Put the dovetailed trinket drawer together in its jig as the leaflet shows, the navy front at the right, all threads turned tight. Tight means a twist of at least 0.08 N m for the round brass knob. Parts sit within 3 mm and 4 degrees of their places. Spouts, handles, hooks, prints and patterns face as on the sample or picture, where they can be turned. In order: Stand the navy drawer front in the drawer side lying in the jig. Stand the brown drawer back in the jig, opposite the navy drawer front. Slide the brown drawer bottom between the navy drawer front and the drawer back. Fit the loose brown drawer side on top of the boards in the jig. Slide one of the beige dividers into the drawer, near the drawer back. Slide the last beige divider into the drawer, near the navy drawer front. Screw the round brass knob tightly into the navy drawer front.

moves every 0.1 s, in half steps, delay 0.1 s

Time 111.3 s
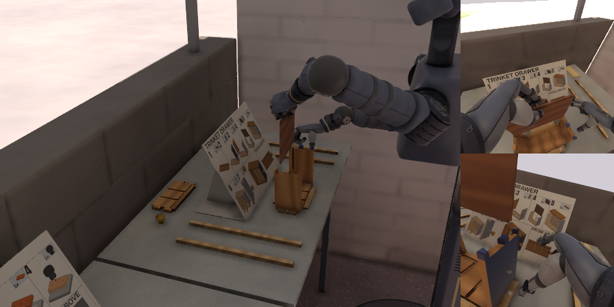C526 R553704672458584466410467529096t518487623i524605624m507606625r490540568l479539562e672689700 L538650634522584550593498464001t513464624i522448625m504448624r490457556l478463557e549583525

R533408512516472489500t499514501i500487500m500487500l500500499
R539402512517468488500t500508501i500489500m500487501
R539402512517468488500t500502499i500488500m500488500
R537400510517468488500t500502498i500487500m500488500
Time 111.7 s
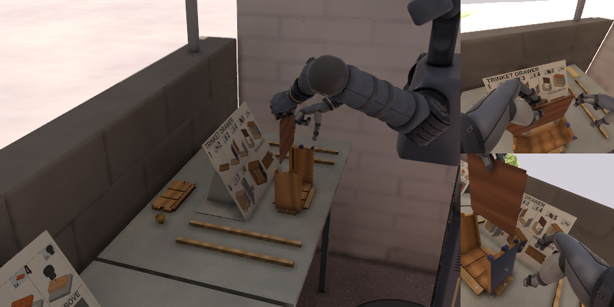C526 R562682676473592470404473503067t515504625i524585625m507587626r490540566l479539560e669668721 L538650634522584550593498464001t513464624i522448625m504448624r490457556l478463557e549583525

R534404508518468489500t500507499i500488500m500488500
R532410504517468490500t500510500i500489500m500488500
R526424492519468492500t500511500i500495500m500493500
R518442479521468496500t500511500i500496500m500494500
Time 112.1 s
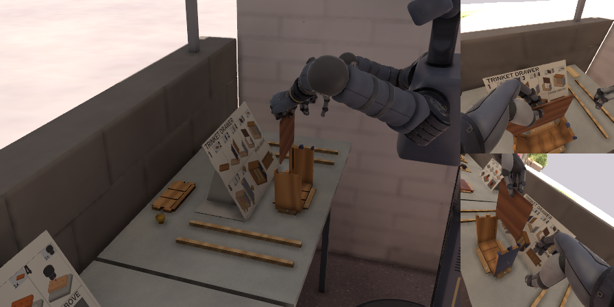C526 R569664677485596477404481479047t515511625i524572625m507574625r490540566l479539560e665656728 L538650634522584550593498464001t513464624i522448625m504448624r490457556l478463557e549583525

R509464462521470498500t500511500
R499486444523472502500t500504499i500496499m500496499l500500499
R489504432524472508500t500502500i500499500m500499500l500501500
R483520422524474511500t500505499i500498499m500497499
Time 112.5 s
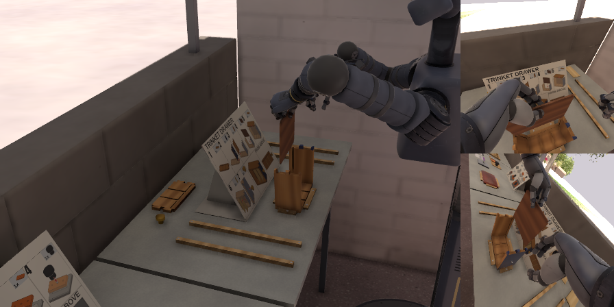C526 R570658668489599492412486455033t515522624i524569625m507569625r490540566l479539559e651653729 L538650634522584550593498464001t513464624i522448625m504448624r490456556l478463557e549583525

R479530417523474512500t501514497i499494499m500494498r500501498l500500498
R479534414523474512500t500503500i500499500m500499500r500501500l501500500
R479536414525476514500t499497501i500503501m500503501r500500501
R482536414524476515500t499493502l500500501
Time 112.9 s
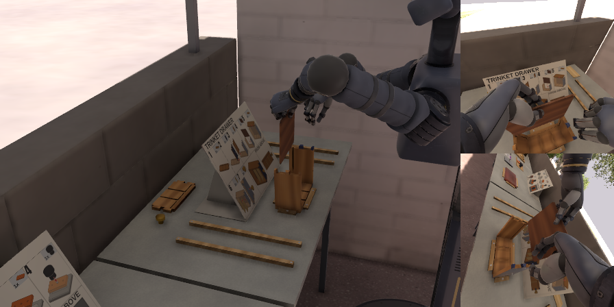C526 R565665650480598508424490436022t516529623i523566625m507566624r490541565l479539559e632659721 L538650634522584550593498464001t513464624i522448625m504448624r490457556l478463557e549583525

R482534414524474515500
R481534416525474514500t500499500
R481536416523476512500
R481536416523476512500
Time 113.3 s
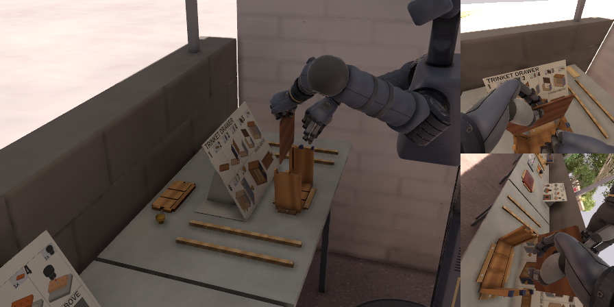C526 R560673631467592521439496421031t515524625i523570625m507570625r490540566l478539560e616664709 L538650634522584550593498464001t513464624i522448625m504448624r490457556l478463557e549583525

R481536416525474514500
R481536416524474515500
R479538417522476514500
R480538420523476512500
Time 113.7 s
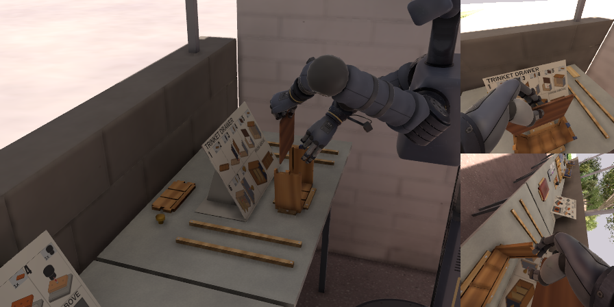C526 R555681613453583530455507411031t515524624i523570625m507570625r490540566l478539560e603666695 L538650634522584550593498464001t513464624i522448625m504448624r490457556l478463557e549583525

R480538440517480510500
R476536475510488507500
R477534500
R480530513
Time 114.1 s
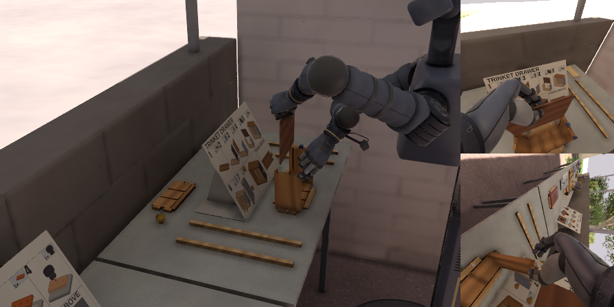C526 R549689602444576534465515408031t515524624i523570625m507570625r490540566l478539560e597666685 L538650633522584550593498464001t513464624i522448625m504448624r490457556l478463557e549583525

R482526514
R482524511
R487518508
R495508504
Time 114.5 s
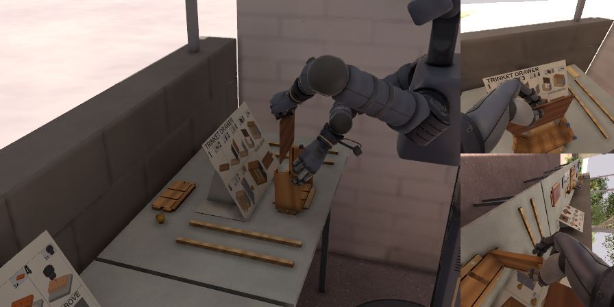C526 R545695605444576533465514408031t515524624i523570625m507570625r490540566l478539560e600668687 L538650634522584550593498464001t513464624i522448625m504448624r490457556l478463557e549583525

hold
hold
Rt500505500i500495500m500495500
hold
R500500500t500505500i500495500m500495500
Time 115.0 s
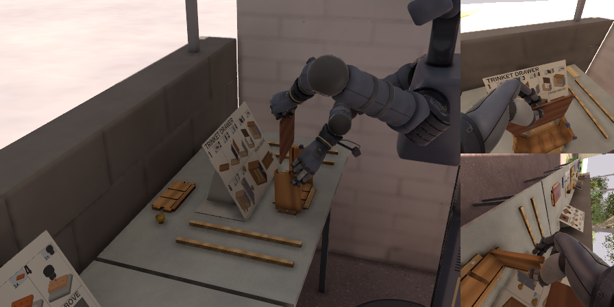C526 R545695605444576533465514407030t515525624i523569626m507569625r490540566l478539560e600668687 L538650634522584550593498464001t513464624i522448625m504448624r490457556l478463557e549583525

Rt500504500i500495500m500495500
Rt500504500i500495500m500495500
Rt500504500i500494500m500495500
Rt500504500i500494500m500495500
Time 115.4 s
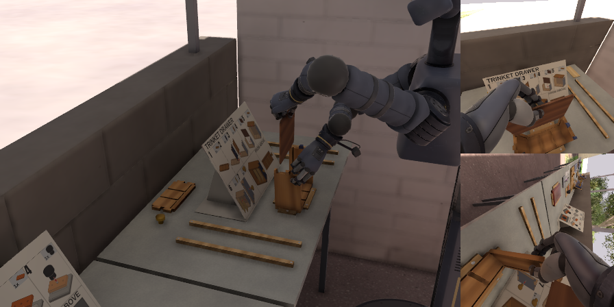C526 R545695605444576533465514407017t515531624i523562626m507562625r490540566l478539560e600668687 L538650634522584550593498464001t513464624i522448625m504448624r490457556l478463557e549583525

Rt500504500i500494500m500495500
Rt500504500i500499500m500494500
Rt500503499i500497499m500498499
Rt501510497i499494498m499496498r500500498l501500498
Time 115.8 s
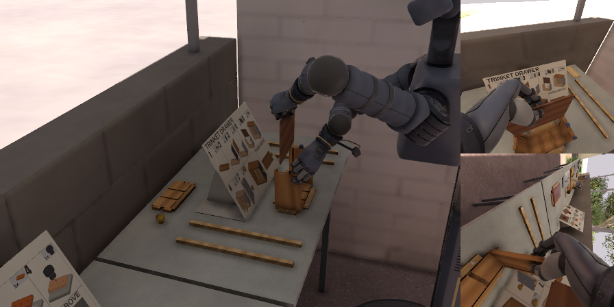C526 R545695605444576533465514407009t515533625i524558626m507557626r490540566l478539560e600668687 L538650634522584550593498464001t513464624i522448625m504448624r490457556l478463557e549583525

Rt502516494i498491497m499494496r500500497
Rt502517494i498491497m499492496l501500497
Rt502518494i498490496m500491496r500500497
Rr500500497l501500497
Rr500500497
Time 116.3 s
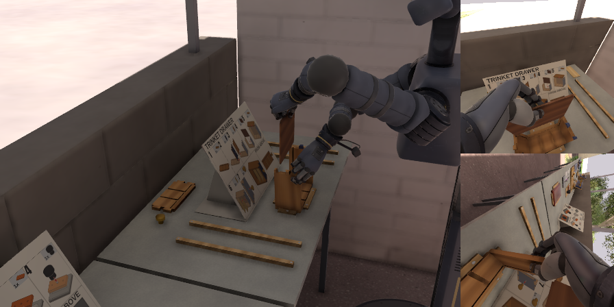C526 R545695605444576533465514407007t515535624i524556626m507557625r490540562l479539555e600668687 L538650634522584550593498464001t513464624i522448625m504448624r490457556l478463557e549583525

Rr500500497l500500498
Rr500500497l500500498
hold
Rr500501498l500501498
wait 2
R504498511493500502500r500501499l500501499
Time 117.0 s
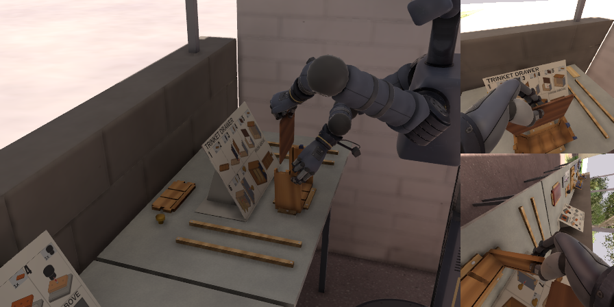C526 R545695605444576533465514407007t515535624i524556626m507557625r490541558l479540552e600668687 L538650634522584550593498464001t513464624i522448625m504448624r490457556l478463557e549583525

R509496522484500505500
R509498524482500507500
R507498520485500506500r499501499l500501499
R504500511
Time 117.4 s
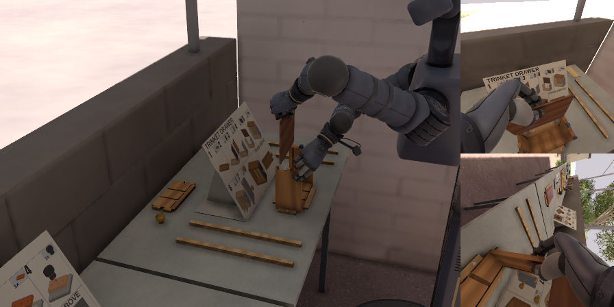C526 R546695609441577525464503407007t515535624i524557626m507557625r490541557l478541551e606670693 L538650634522584550593498464001t513464624i522448625m504448624r490457556l478463557e549583525

hold
R501500498
hold
hold
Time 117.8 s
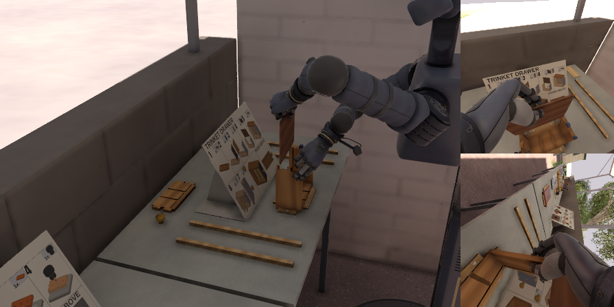C526 R547695610440577524464501407007t515535624i524556626m507557625r490542556l478542551e608671695 L538650634522584550593498464001t513464624i522448625m504448624r490457556l478463557e549583525

hold
hold
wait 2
R500500503497500500500
hold
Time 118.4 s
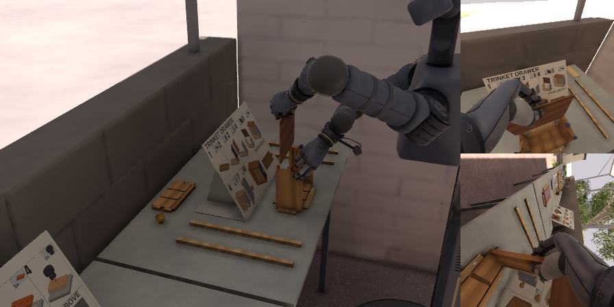C526 R547695610440577523464501407007t515535624i524556626m507557625r490542556l478542551e608671696 L538650634522584550593498464001t513464624i522448625m504448624r490457556l478463557e549583525

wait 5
Rt501509497i499495498m499496498
Rt500499500i500499500m500499500
Rt500498500i500502500m500501500
Rt500498500i500503500m500503500
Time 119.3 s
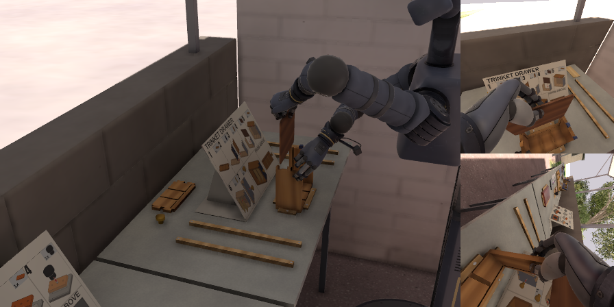C526 R547695610440577523464500407010t515533625i524557626m507558626r490542556l478542551e609671696 L538650634522584550593498464001t513464624i522448625m504448624r490457556l478463557e549583525

Rt500497500i500504500m500504500
Rt500493500i500509500m500509500r500499502l500499501
Rt500494500l501497503
Rr500499506l500499504
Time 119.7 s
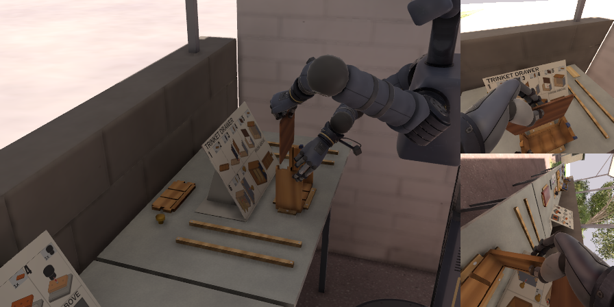C526 R547695610440577523464500407021t515528625i524564626m507564626r490541557l478541551e609671696 L538650634522584550593498464001t513464624i522448625m504448624r490457556l478463557e549583525

Rt500499500m499502500r500499504l500499503
Rl501499506
Rr500500502
Rr500500502
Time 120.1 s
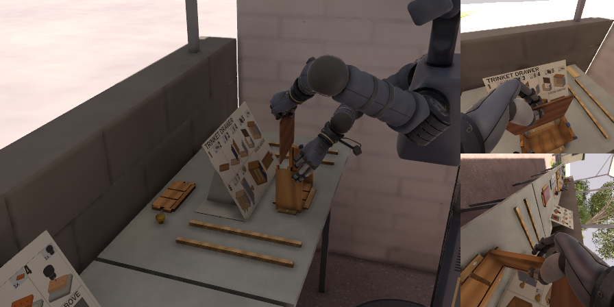C526 R547695610440577523464500407027t515526625i524567626m506567626r490540562l478539557e609671696 L538650634522584550593498464001t513464624i522448625m504448624r490457556l478463557e549583525

R501498498r500500502
Rr500500502
Rr500500502
Rr500500502
hold
R508490499
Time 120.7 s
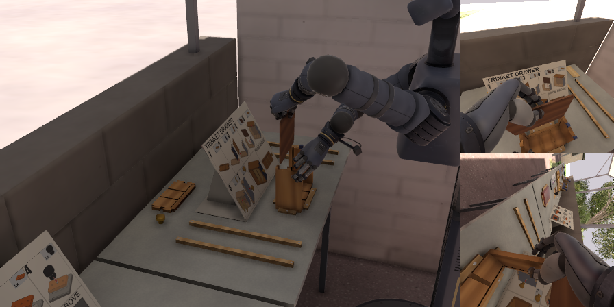C526 R547695610440577523464500407027t515526625i524567626m506567626r490540566l479539559e608671696 L538650634522584550593498464001t513464624i522448625m504448624r490457556l478463557e549583525

R520474493
R529462494499500502500
R532458504496500502500
R529460532488502506500
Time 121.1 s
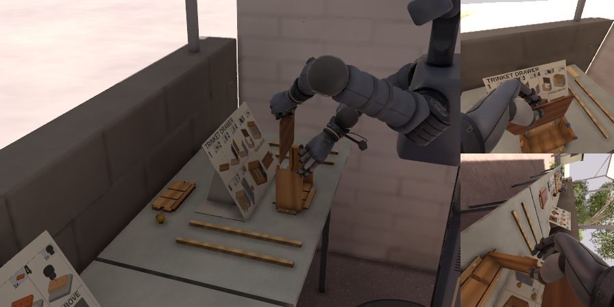C526 R552687609439577521465498407027t515526625i524567626m506567626r490540566l479539559e608670697 L538650634522584550593498464001t513464624i522448625m504448624r490457556l478463557e549583525

R520468567477504510500
R513474592470504513500
R512474601468504513500
R513476600469506514500
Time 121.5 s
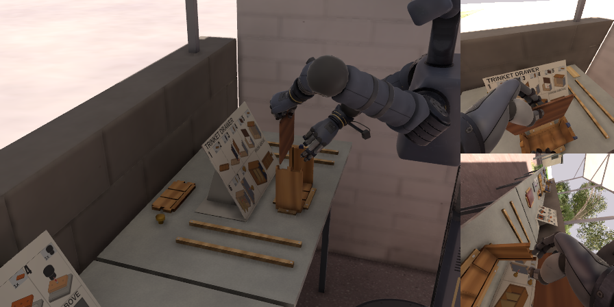C526 R556681627433574508463476410027t515526625i524567626m506567626r490540566l479539559e630667715 L538650634522584550593498464001t513464624i522448625m504448624r490457556l478463557e549583525

R511476596469506514500
R509476594468504516500
R510476597468504516500
R511476598469506514500
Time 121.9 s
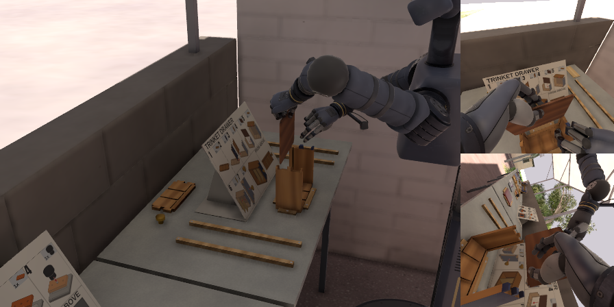C526 R558675645426567495464454419027t515526625i524567626m506567626r490540566l479539559e651660726 L538650634522584550593498464001t513464624i522448625m504448624r490457556l478463557e549583525

R510478597469506514500
R507482595468506513500
R503488592468510509500
R494502578472514501500
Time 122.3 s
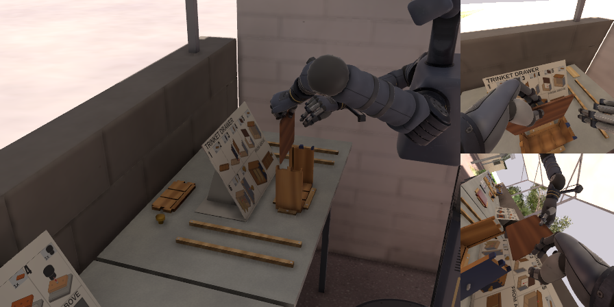C526 R560670669419556483465430437027t515526625i524567626m506567626r490540566l479539559e676650729 L538650634522584550593498464001t513464624i522448625m504448624r490457556l478463557e549583525

R481522556476518492500
R471538528483520482500
R469548502492520474500
R466552485497520470500
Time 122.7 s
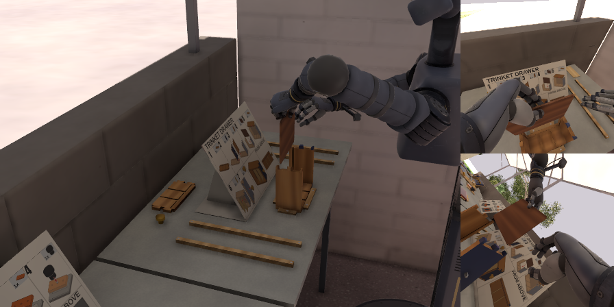C526 R556676676422561485452427451027t515526625i524567626m506567626r490540566l479539559e677654727 L538650634522584550593498464001t513464624i522448625m504448624r490457556l478463557e549583525

R466554479498518469500
R472544481499514474500
R483526490499510484500
R492512497500506493500
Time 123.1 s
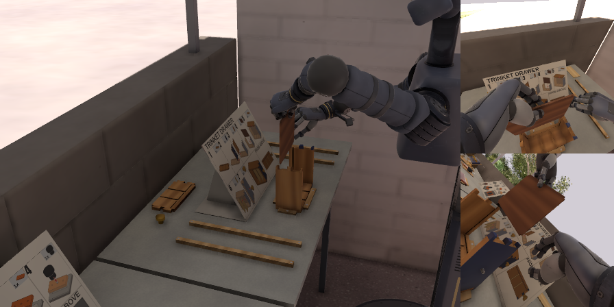C526 R549687673435576492433438459027t515526625i524567626m506567626r490540566l479539559e669666722 L538650634522584550593498464001t513464624i522448625m504448624r490456556l478463557e549583525

R498504499
R501500498
hold
hold
hold
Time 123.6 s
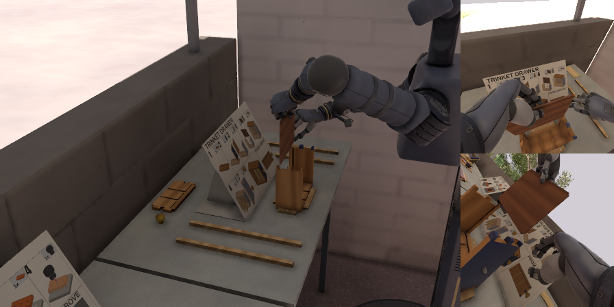C526 R549688672437577494431440461027t515526625i524567626m506567626r490540566l479539559e667668721 L538650634522584550593498464001t513464624i522448625m504448624r490457556l478463557e549583525

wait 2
L502504504502500501500
L504508511504500501500
L505510514506500499500
L503510512
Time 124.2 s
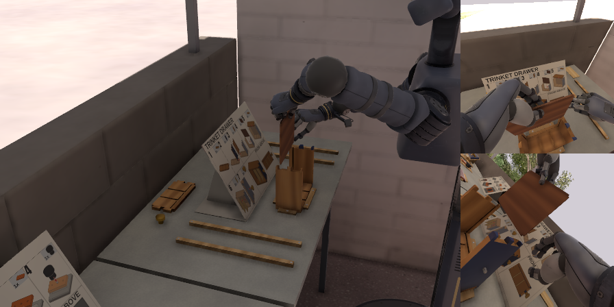C526 R549688672436577494431440460027t515526625i524567626m506567626r490540566l479539559e668668721 L539651635521583551593499464001t513464624i522448625m504448624r490457556l478463557e547585526

L502512507503500500500
L502512501
L501510498
L501506498
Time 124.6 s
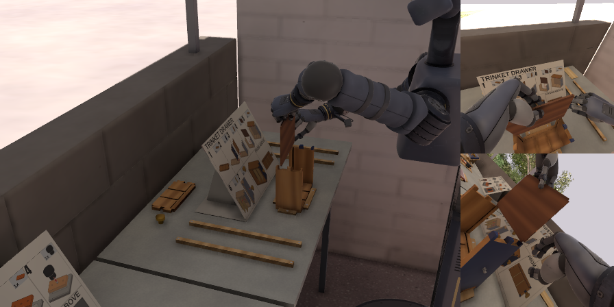C526 R549688673436577494431440460027t515526625i524567626m506567626r490540566l479539559e668668721 L539654637522582553593499463001t513464624i522448625m504448624r490457556l478463557e546587527

hold
L500500500
hold
hold
hold
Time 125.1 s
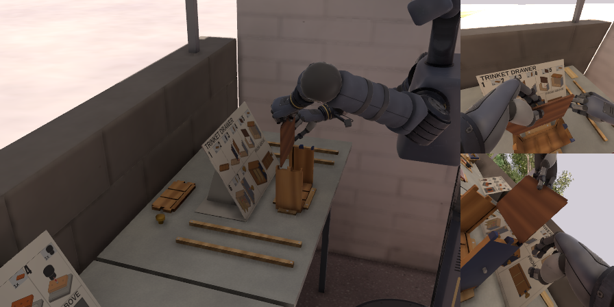C526 R549688673436577494431440460027t515526625i524567626m506567626r490540566l479539559e668668721 L539655637522582553593499464001t513464624i522448625m504448624r490457556l478463557e546588527

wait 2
L500504500
L500508500
L500508500
L501508498
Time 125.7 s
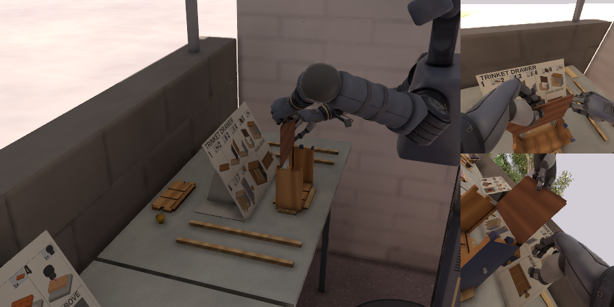C526 R549688673436577494431440460027t515526625i524567626m506567626r490540566l479539559e668668721 L539656637522582553593499463001t513464624i522448625m504448624r490457556l478463557e545588527

L500506497
L498504496
L500504497499500502500
L502506501496500502500
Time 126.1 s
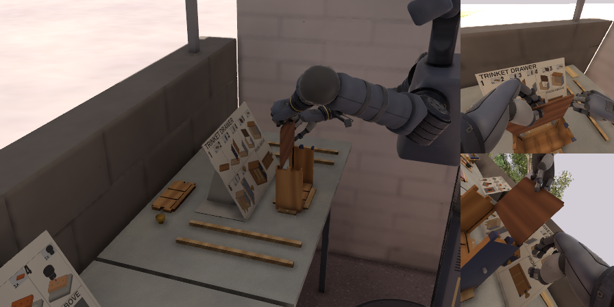C526 R549688673436577494431440460027t515526625i524567626m506567626r490540566l479539559e668668721 L539657636522582553593499464001t513464624i522448625m504448624r490456556l478463557e545589527

L504506505
L502506507496500502500
hold
hold
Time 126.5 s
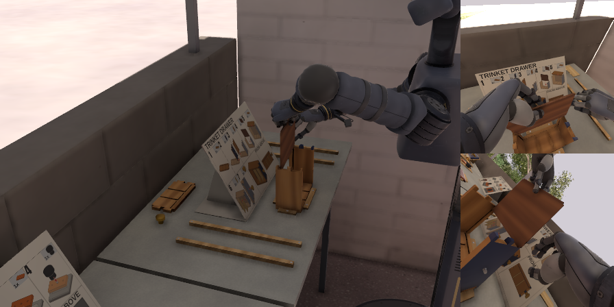C526 R549688672436577494431440460027t515526625i524567626m506567626r490540566l479539559e668668721 L539659637521584551593499464001t513464624i522448624m504448624r490457556l478463557e544589529

hold
hold
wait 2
L500492500
L500484500
